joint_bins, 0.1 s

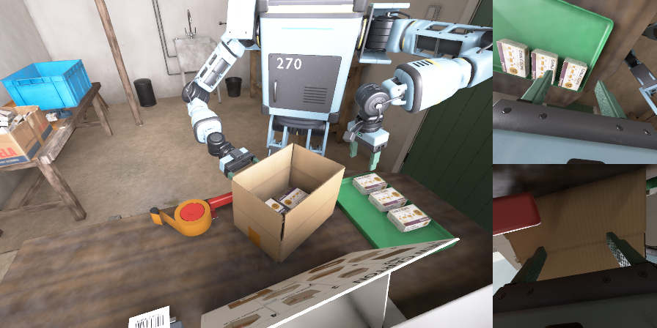R joints 34 41 -56 94 135 -16 84, 461 -81 92, 48 85 -21, -87 49 0, 100. L joints 102 49 -113 122 82 -81 23, 339 246 149, -10 15 -98, -78 -63 -2, 72. Torso joints 504. Base. Camera 1029 84 586, -76 -26 -59, -31 95 -2

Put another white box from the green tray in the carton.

128 128 128 128 128 128 128 232 122 133 123 130 119 132 125 166 128 128 128 128
